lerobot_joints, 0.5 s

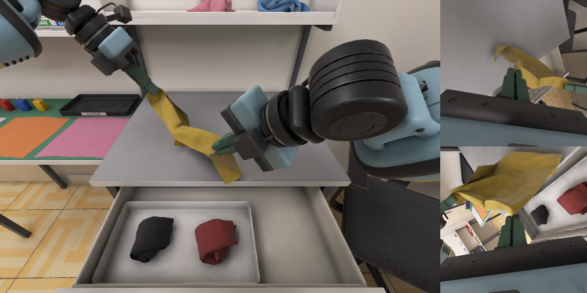R joints 116 32 -62 124 70 -76 122, 489 -1 302, 41 59 -70, -36 -60 -72, 2. L joints 141 35 -87 69 119 -81 0, 648 161 341, 10 -52 -85, -62 -70 35, 2. Torso joints 260. Base. Head 0 42. Camera 241 0 526, 74 0 -67, 0 -100 0
{"right_j1.pos": 116.4, "right_j2.pos": 31.6, "right_j3.pos": -61.6, "right_j4.pos": 124.4, "right_j5.pos": 70.2, "right_j6.pos": -76.0, "right_j7.pos": 121.7, "right_grip.pos": 2, "left_j1.pos": 140.9, "left_j2.pos": 34.8, "left_j3.pos": -86.6, "left_j4.pos": 68.9, "left_j5.pos": 119.1, "left_j6.pos": -81.4, "left_j7.pos": -0.3, "left_grip.pos": 2, "t1.pos": 259.7, "forward.pos": 0.0, "left.pos": 0.0, "turn_left.pos": 0.0, "pan.pos": 0.1, "tilt.pos": 42.0}

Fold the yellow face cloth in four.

{"right_j1.pos": 117.7, "right_j2.pos": 37.9, "right_j3.pos": -55.1, "right_j4.pos": 121.6, "right_j5.pos": 86.2, "right_j6.pos": -74.8, "right_j7.pos": 110.7, "right_grip.pos": 3, "left_j1.pos": 143.8, "left_j2.pos": 39.5, "left_j3.pos": -87.8, "left_j4.pos": 75.8, "left_j5.pos": 125.2, "left_j6.pos": -79.6, "left_j7.pos": 19.8, "left_grip.pos": 0, "t1.pos": 259.4, "forward.pos": 0.0, "left.pos": 0.0, "turn_left.pos": 0.0, "pan.pos": 0.1, "tilt.pos": 41.9}
